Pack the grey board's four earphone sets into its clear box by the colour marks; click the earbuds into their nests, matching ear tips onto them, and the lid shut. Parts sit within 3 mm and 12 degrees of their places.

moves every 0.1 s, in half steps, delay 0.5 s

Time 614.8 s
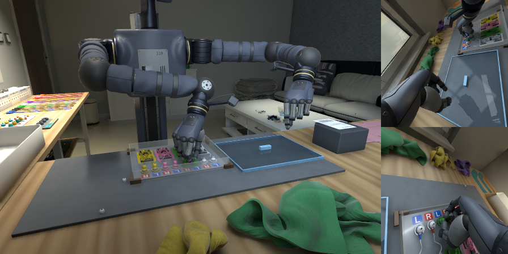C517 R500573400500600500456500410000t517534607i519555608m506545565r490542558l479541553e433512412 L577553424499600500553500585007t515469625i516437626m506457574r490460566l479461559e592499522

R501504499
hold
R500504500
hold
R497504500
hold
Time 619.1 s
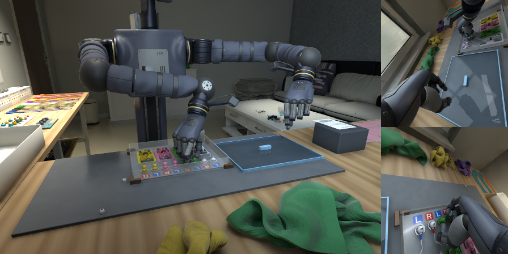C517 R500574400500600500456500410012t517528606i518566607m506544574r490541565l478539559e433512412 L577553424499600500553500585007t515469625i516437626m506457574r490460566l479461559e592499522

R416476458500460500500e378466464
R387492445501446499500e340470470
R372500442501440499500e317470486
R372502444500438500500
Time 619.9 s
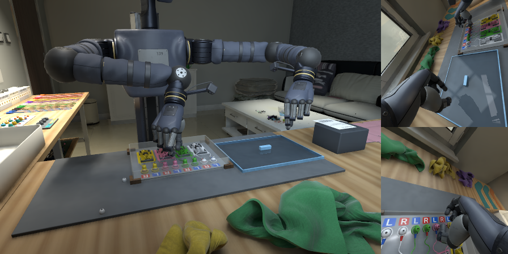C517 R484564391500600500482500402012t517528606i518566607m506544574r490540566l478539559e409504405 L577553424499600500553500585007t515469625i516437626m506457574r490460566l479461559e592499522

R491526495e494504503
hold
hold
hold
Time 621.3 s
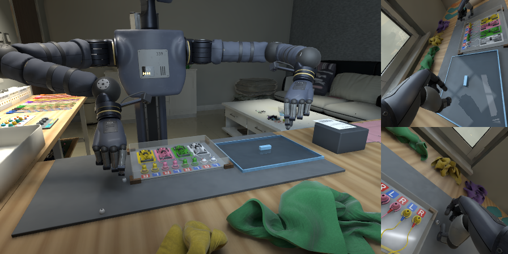C517 R455570378500600500532500405012t517528606i518566607m506544574r490540566l478539559e368501412 L577553424499600500553500585007t515469625i516437626m506457574r490460566l479461559e592499522

R500500500
hold
hold
Rt500505500i500496501
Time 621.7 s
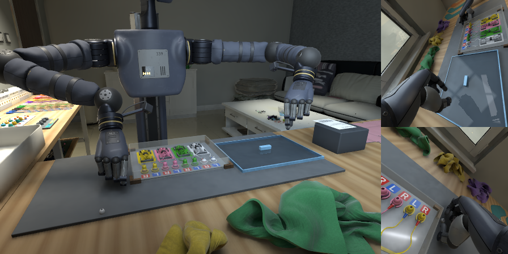C517 R455577378500600500532500405012t517528606i518566607m506544574r490540566l478539559e370506412 L577553424499600500553500585007t515469625i516437626m506457574r490460566l479461559e592499522

hold
Ri500495500
Ri501495500
Ri501495500
Rt500501500i500495500
Rt500502500i500495500
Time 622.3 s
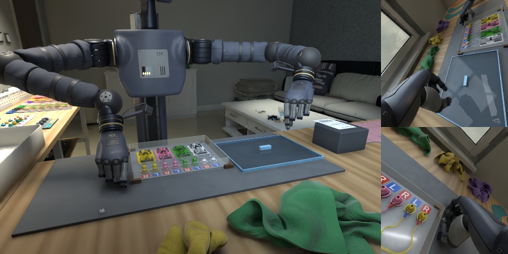C517 R455578378500600500532500405009t517531606i518565608m506544574r490540566l478539559e370506412 L577553424499600500553500585007t515469625i516437626m506457574r490460566l479461559e592499522

Rt500503500i500495500
Rt500503500i500497500
Rt501501498i501498498
Rt501505496i501494496m500500497r500500498l501500498
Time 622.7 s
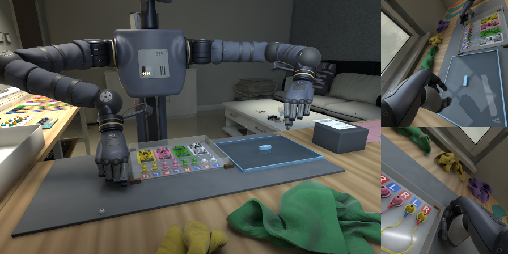C517 R455578378500600500532500405003t517533606i519559608m506544574r490540566l478539559e370506412 L577553424499600500553500585007t515469625i516437626m506457574r490460566l479461559e592499522

Rt501508495i502491494r500500497
Rm500500497l501500497
Rt501509496m500500497r500500497
Ri502491496m500500497r500500497l501500498
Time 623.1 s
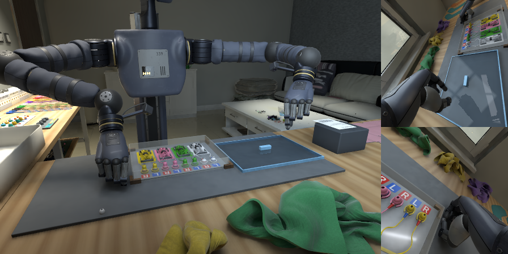C517 R455578378500600500532500405000t517535607i518556609m506544574r490540566l478539559e370506412 L577553424499600500553500585007t515469625i516437626m506457574r490460566l479461559e592499522

Rm500500497l500500498
Rm500500497r500500497l500500498
R501498501
R501488501m500500497r500501497l500501498
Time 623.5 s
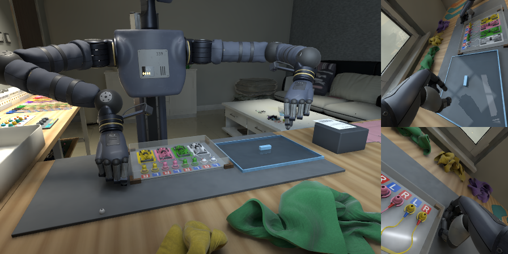C517 R455578378500600500532500405000t518535606i519555607m506544571r490540563l479539557e370506412 L577553424499600500553500585007t515469625i516437626m506457574r490460566l479461559e592499522

R500472500
R501450499e499470499
R513440498i499492494m500501498r499501499l500501498
R548450498
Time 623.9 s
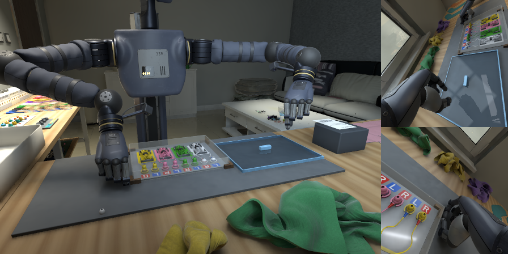C517 R455578378500600500532500405000t518536606i521555608m507544567r491540560l479539554e370506412 L577553424500600500553500585007t515469625i516437626m506457574r490460566l479461559e592499522

R585470497t501510495i501491494r499501499
R612486494e605496469
R626496493e619500474
R630500495e628506482
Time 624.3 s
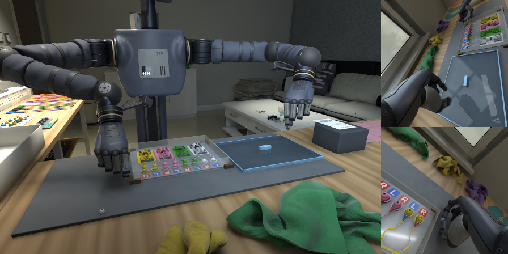C517 R455570378500600500532500405000t518536606i521555608m507544564r491541557l479540552e369503412 L577553424500600500553500585007t515469625i516437626m506457574r490460566l479461559e592499522

R626502496e626512493
R623500496e622508504
R610506496t502510495i495491494r500501499l500501500
R573530497
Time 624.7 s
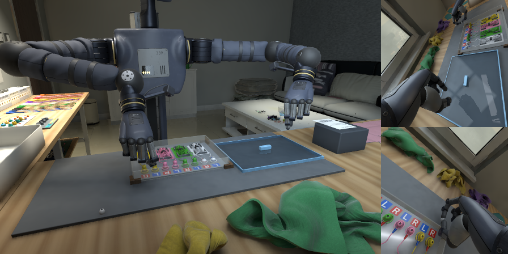C517 R474565377500600500532500405000t518536606i525554608m507545563r490542556l478541551e383500407 L577553424500600500553500585007t515469625i516437626m506457574r490460566l479461559e592498522

R535546497
R510550498
R501540499t503510495
R499530499
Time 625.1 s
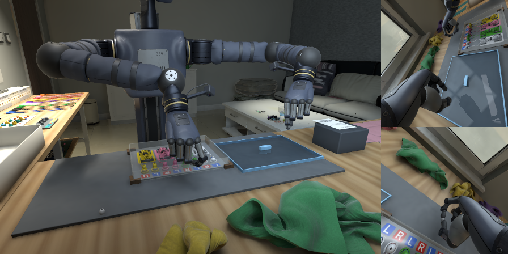C517 R501565376500600500532500405000t517536606i526553608m507545563r490542556l478541551e410501405 L577553424500600500553500585007t515469625i516437626m506457574r490460566l479461559e592499522

R499522501
R499512501
hold
hold
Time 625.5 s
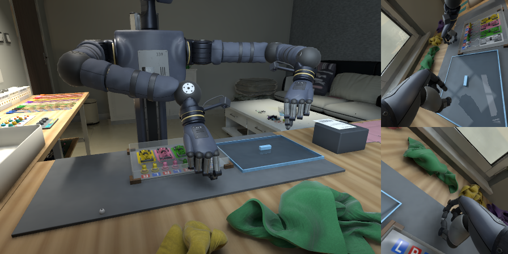C517 R509574376500600500532500405000t518536606i522554608m507545563r490543556l478542551e422507408 L577553424500600500553500585007t515469625i516437626m506457574r490460566l479461559e592500522

Rt501507497i499493496
Rt500502499i499498499
Rt500499500i500501500
Rt500497500i501503500
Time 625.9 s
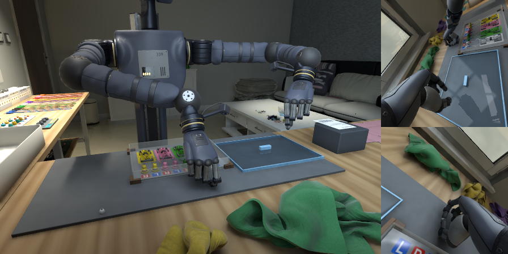C517 R509578376500600500532500405000t519536606i522554608m507545563r490543556l478542551e422510408 L577553424499600500553500585007t515469625i516437626m506457574r490460566l479461559e592500522

Rt500496500i501504500
Rt500494500i501507500m500500501r500500501l500500501
Rt499494501i498509500m500499505r500498504l500498504
Rt499496500i498507500m500500506r500499503l501497504
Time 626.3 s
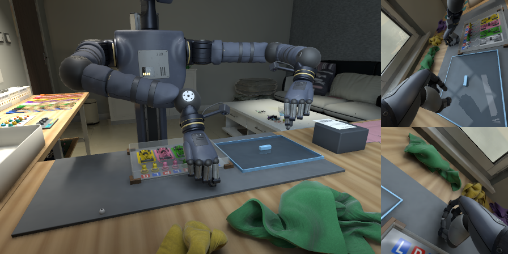C517 R509578376500600500532500405000t518536607i521554608m507545563r490543556l478542551e422510408 L577553424499600500553500585007t515469625i516437626m506457574r490460566l479461559e592500522

Rt499499500i497504500m500500506r500498506l501499503
Rm500500506
Ri498500500m500499505r500500504l500500502
Rr500501503
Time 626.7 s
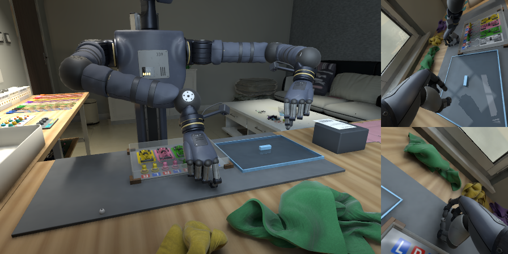C517 R509578376500600500532500405007t518530606i522560608m507545563r490543556l478542551e422510408 L577553424499600500553500585007t515469625i516437626m506457574r490460566l479461559e592500522

Rm500500502r500500502
Rr500500502l500500502
hold
Rr500500501l501500502
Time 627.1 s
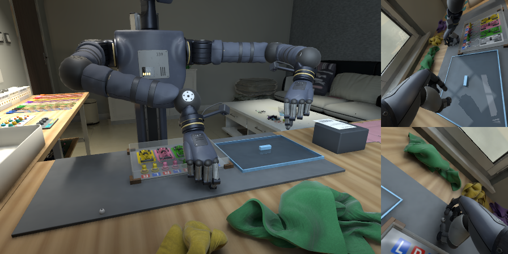C517 R509578376500600500532500405012t517528607i519566608m507544572r490540563l478540555e422510408 L577553424499600500553500585007t515469625i516437626m506457574r490460566l479461559e592500522

R500492500
R500478500e499484499
R499460499l500499501e496472496
R499444499e494466495
R481446491500498500500
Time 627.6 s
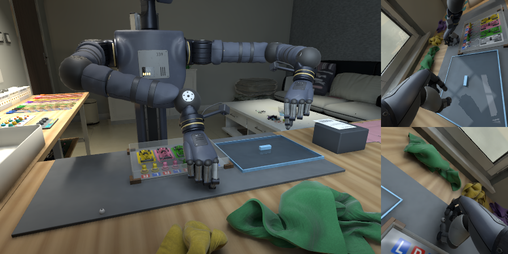C517 R509578376500600500532500405012t517528607i518566608m507544574r490541566l478540558e422510408 L577553424499600500553500585007t515469625i516437626m506457574r490460566l479461559e592500522

R449458472500494500500
R419478458501488501500
R399490447500486500500e401486490
R390498442501486499500e394490497
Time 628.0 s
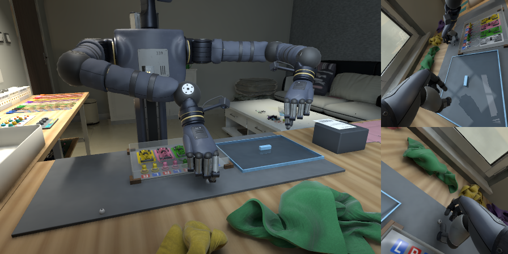C517 R509572376500600500532500405012t517528607i518566608m507544574r490541566l478539559e422507408 L577553424499600500553500585007t515469625i516437626m506457574r490460566l479461559e592499522

R387500442501486499500e395492504
R389500441500484500500
R386500441500484500500
R392500444500486500500
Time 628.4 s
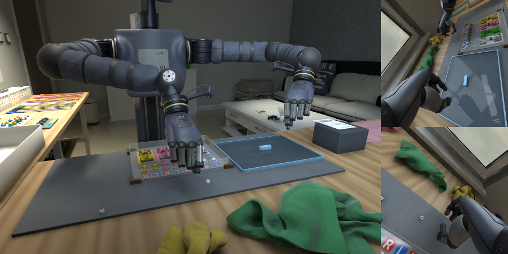C517 R496564369500600500537500407012t517528607i518566608m507544574r490541566l478539560e411502405 L577553424499600500553500585007t515469625i516437626m506457574r490460566l479461559e592499522

R399506448500488500500e433498520
R422514458500490500500
R457528476500494500500
R484532491
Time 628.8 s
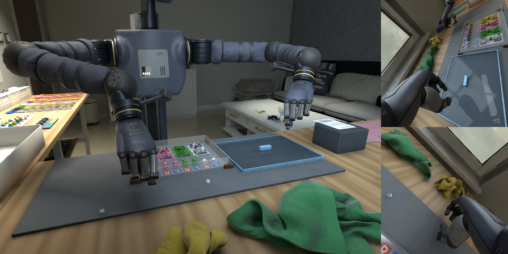C517 R472564357500600500548500412012t517528607i518566608m507544574r490541566l478539560e388500406 L577553424499600500553500585007t515469625i516437626m506457574r490460566l479461559e592499522

hold
R500504500
hold
hold
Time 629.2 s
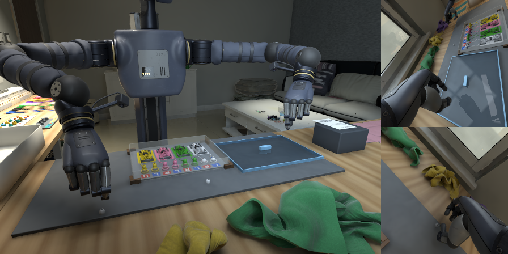C517 R453566347500600500555499416012t517528607i518566608m507544574r490541566l478539560e374501410 L577553424500600500553500585007t515469625i516437626m506457574r490460566l479461559e592500522

hold
hold
hold
R502518504
R502538507
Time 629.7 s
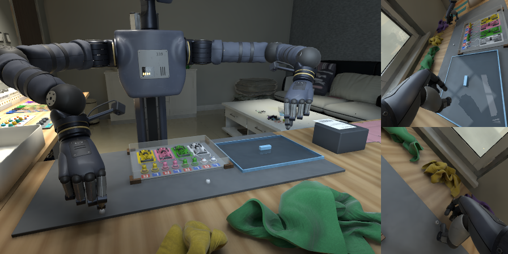C517 R452570346500600500555500417012t517528607i518566608m507544574r490541566l478539560e373503410 L577553424499600500553500585007t515469625i516437626m506457574r490460566l479461559e592499522

R502542504
R500532500
R500516500
hold
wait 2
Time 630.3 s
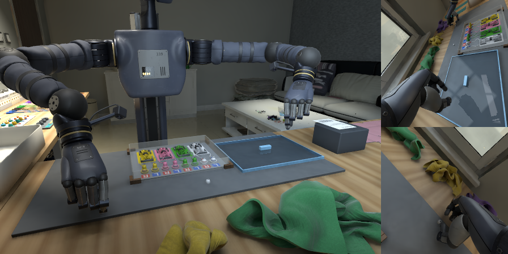C517 R453574347500600500555500417012t517528607i518566608m507544574r490541566l478539560e374505410 L577553424499600500553500585007t515469625i516437626m506457574r490460566l479461559e592499522

Rt500505500i500494500
hold
Ri500499499
R499502501
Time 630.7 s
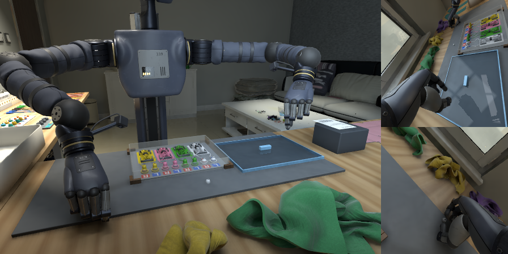C517 R453578347500600500555500417012t517528607i518566608m507544574r490541566l478539560e375507410 L577553424499600500553500585007t515469625i516437626m506457574r490460566l479461559e592499522

Rt500501500
Rt500501500
Rt500502500
Rt500502500
Rt500502500
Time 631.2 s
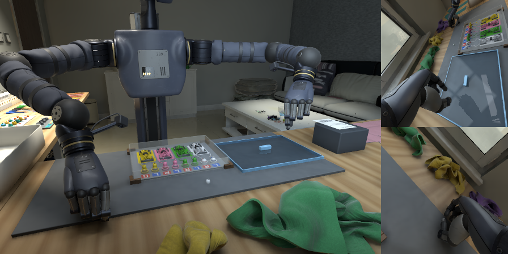C517 R453578347500600500555500416006t517533607i517564609m507544574r490541566l478539560e375507410 L577553424499600500553500585007t515469625i516437626m506457574r490460566l479461559e592499522

hold
Rt500501500
hold
Rt500497500
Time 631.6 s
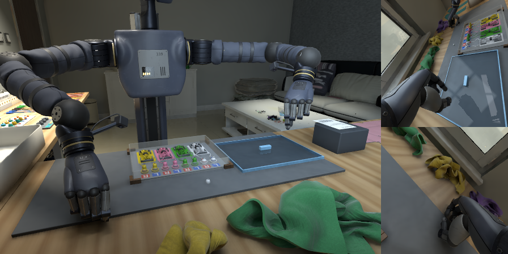C517 R453578347500600500555500416005t517535607i517565608m507544574r490541566l478539560e375507410 L577553424499600500553500585007t515469625i516437626m506457574r490460566l479461559e592499522

Rt501500498i501496498m500500499r500500499l501501499
Rt501502497i501494497m500500497r500500497l501501497
Rt500503498i501495498
Ri501494498m500500497r500500497l501500497
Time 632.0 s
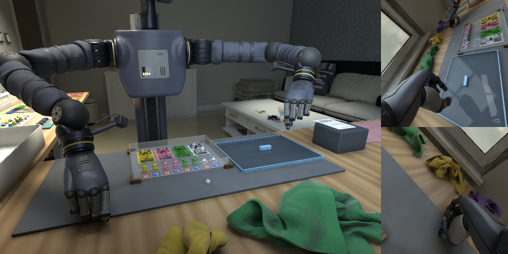C517 R453578347500600500555500416004t517536607i517565608m507544574r490541566l478539560e375507410 L577553424499600500553500585007t515469625i516437626m506457574r490460566l479461559e592499522

Rt500502499i501494497m500500497r500500497l501500498
Rt500503499i501493497m500500497r500500497l500500498
Rt501503498i502492496m500500497r500500497l500500498
R499498501m500500497r500500497l500500498
Rt501503499i502491496m500500497l500501498
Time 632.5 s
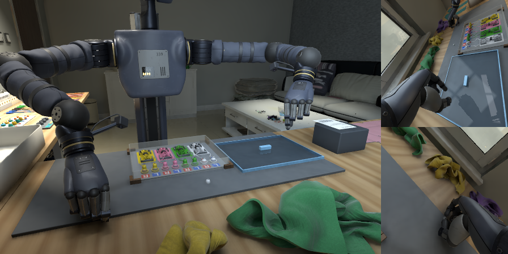C517 R453578346500600500555500416002t518537604i518564608m507544572r490541563l479540557e375507410 L577553424499600500553500585007t515469625i516437626m506457574r490460566l479461559e592499522

Rt500503500m500500497r500501497l500501498
Ri501491496m500500497l500501498
Rt500503499
Rt500502499i501492496m500501498r500501499l500501499
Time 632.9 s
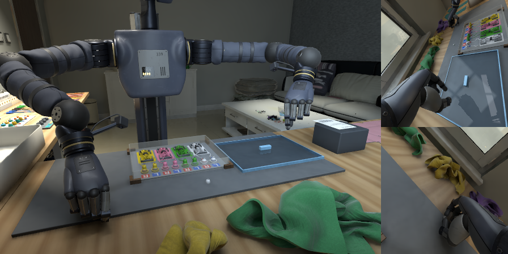C517 R453578346500600500555500416000t518540603i518563608m507544568r490540560l479540554e375507410 L577553424499600500553500585007t515469625i516437626m506457574r490460566l479461559e592499522

Rt500501500i501493497
Rt500499500i501494497r499501499
R497498503i501495497r499501499
Rt500498501
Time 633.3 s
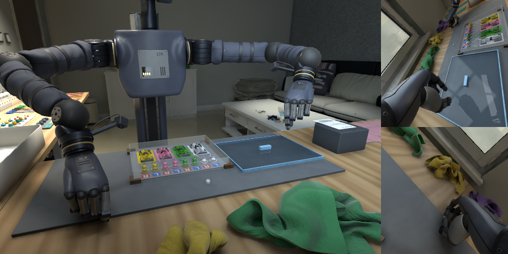C517 R453578346500600500555500416000t518541604i518562608m507544564r490541557l478541552e375507410 L577553424499600500553500585007t515469625i516437626m506457574r490460566l479461559e592499522

R497496503i501496498r500501500
Rm500500501
R497496506r500500501l501500501
R498496509t500499500m500499502
R496496510r500499501
R496498510r500500501l500499501
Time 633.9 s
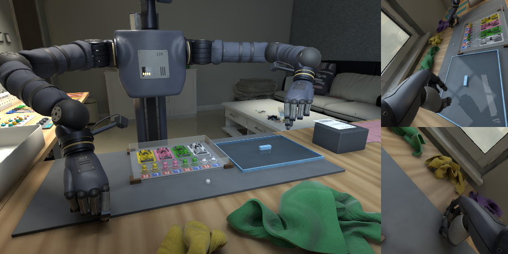C517 R453578346500600500555500416000t518540604i518562608m507545563r490542556l478542551e375507410 L577553424499600500553500585007t515469625i516437626m506457574r490460566l479461559e592499522

Rm500500501r500500501
Rr500500501
Rt500501500m500500501
hold
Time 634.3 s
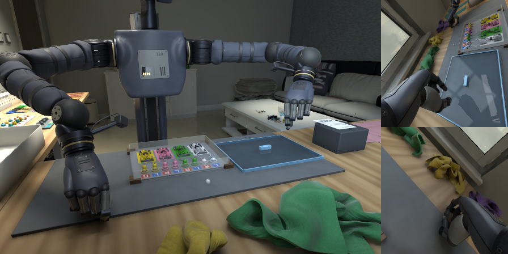C517 R453578347500600500555500416001t518539605i518564609m507545564r490543557l479542552e375507410 L577553424499600500553500585007t515469625i516437626m506457574r490460566l479461559e592499522

Ri499500500l501500501
Rm500500501r500500501
Rm500500502l501500502
Rr500499501
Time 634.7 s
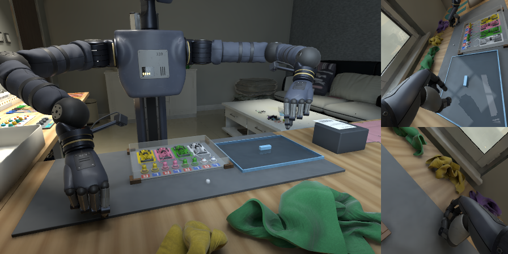C517 R452577348500600500555500416000t518537605i519559607m507544565r490542558l478541552e374507410 L577553424500600500553500585007t515469625i516437626m506457574r490460566l479461559e592499522

Ri500499500r500499501
hold
hold
Ri500500499
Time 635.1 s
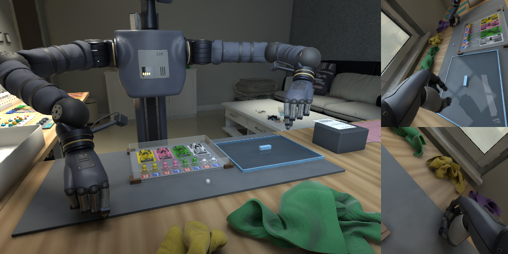C517 R452577348500600500555500416000t518538605i518560607m507544566r490542559l479541553e374507410 L577553424499600500553500585007t515469625i516437626m506457574r490460566l479461559e592499522

Rt500499500i500501500
Rt500498500i500502500
Rt500496500i500503500
Rt500495501m500500503r500500502l500500502
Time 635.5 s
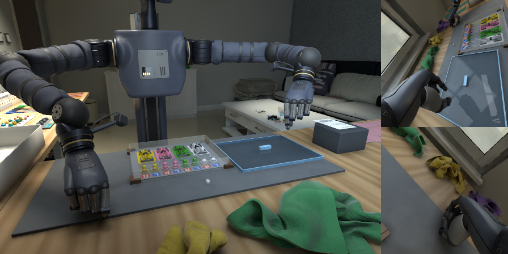C517 R452577348500600500555500416000t518538605i518560607m507544567r490541560l479541555e374507410 L577553424499600500553500585007t515469625i516437626m506457574r490460566l479461559e592499522

Rt500495501i500501500m500499505r500500503l500498503
Rm500499505r500501503
Rr500500502l500499503
Rm500500502r500500502
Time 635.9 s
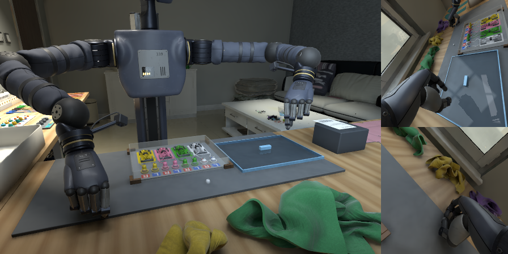C517 R452577348500600500555500416000t518537605i518560607m507544567r490541560l479541555e374507410 L577553424499600500553500585007t515469625i516437626m506457574r490460566l479461559e592499522

hold
Rr500500502
Ri500500501r500499501
Rr500499501
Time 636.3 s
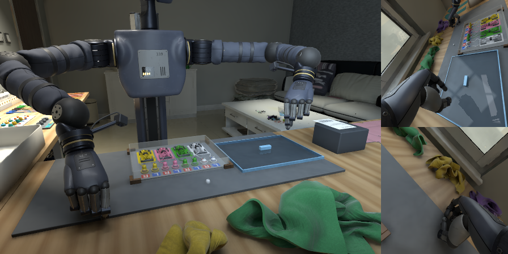C517 R452577348500600500555500416006t518532606i518563607m507543572r490541563l479539557e374507410 L577553424499600500553500585007t515469625i516437626m506457574r490460566l479461559e592499522

R499502499
R496504496
hold
R497500500
Ri499501500
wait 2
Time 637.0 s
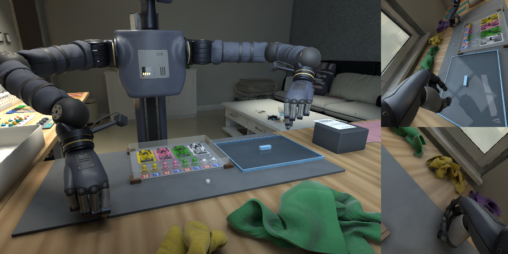C517 R452577348500600500555500416007t518531606i518563608m507543574r490540566l478539559e374507410 L577553424499600500553500585007t515469625i516437626m506457574r490460566l479461559e592499522

Rt500505500i501495500
hold
Ri501495500
Ri501495500
Ri500495500
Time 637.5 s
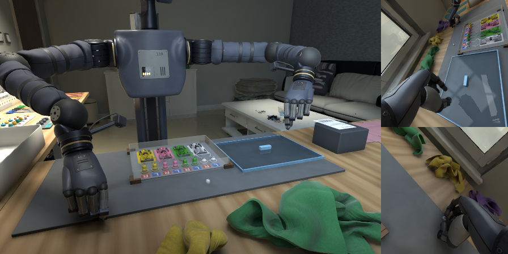C517 R452578347500600500555500416007t518531606i518563608m507543574r490540566l478539559e373507411 L577553424499600500553500585007t515469625i516437626m506457574r490460566l479461559e592499522

Rt500497500i500499499
Rt500501498i500497497m500500498r500500498l500500499
Rt500505496i501495496m500500497r500500497l501500497
Ri501494497m500500497
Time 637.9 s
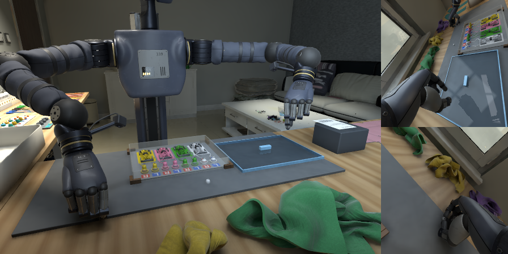C517 R452578347500600500555500416000t518536606i519558608m507543574r490540566l478539559e373507411 L577553424499600500553500585007t515469625i516437626m506457574r490460566l479461559e592499522

Rt500507497i501493497m500500497r500500497l501501497
Rt501507498m500500497r500500497l501501498
Rm500500497l500500498
Rt501507497i502493496m500500497r500500497l500500498
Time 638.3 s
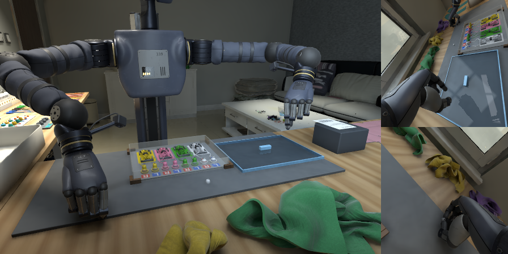C517 R452578347500600500555500416000t518535606i519556607m507543573r490540565l478539559e373507411 L577553424499600500553500585007t515469625i516437626m506457574r490460566l479461559e592499522

R500494500m500500497l500500498
R500484500
R503464500i500492496m500500497r500501498l500501498
R506440503
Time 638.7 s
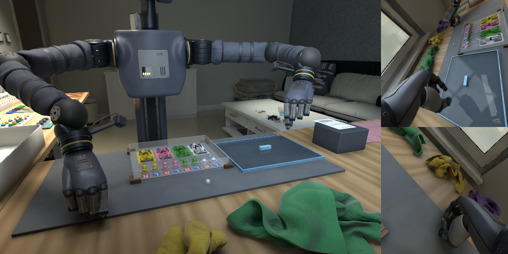C517 R452578347500600500555500416000t518536606i519555607m507543569r490540561l479540555e373507411 L577553424499600500553500585007t515469625i516437626m506457574r490460566l479461559e592499522

R526438516
R567460537t501508496m500501499r499501499l500501499e531476487
R600482554
R617494562
